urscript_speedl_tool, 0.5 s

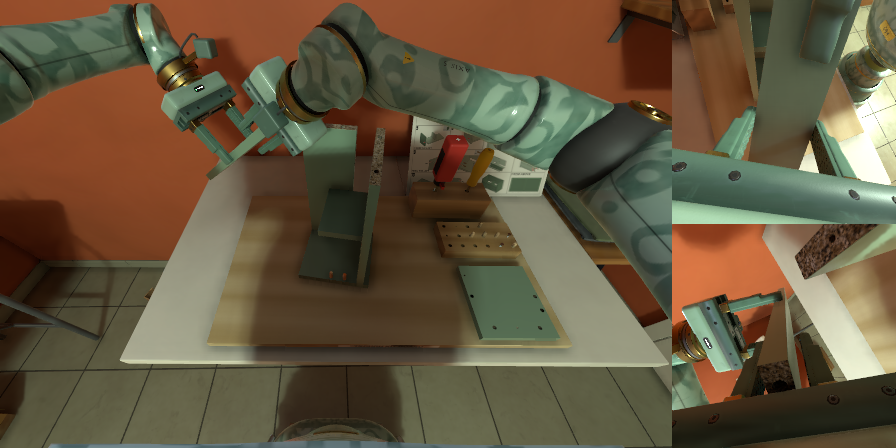R -131 228 383, -66 64 39, 55 77 -33, 35. L -182 276 420, 57 76 -32, -50 1 -87, 60. Base. Head 0 50. Camera 555, 0 77 64, 100 0 0

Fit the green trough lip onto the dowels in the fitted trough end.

speedl(in_tool([-0.001, 0.000, 0.001, 0.00, 0.00, 0.00]), a=5) # right
rq_move(255) # right
speedl(in_tool([0.000, 0.000, 0.000, 0.00, 0.00, 0.00]), a=5) # left
rq_move(141) # left
set_base([0.000, 0.000, 0.000])
set_head([0.00, 0.00])
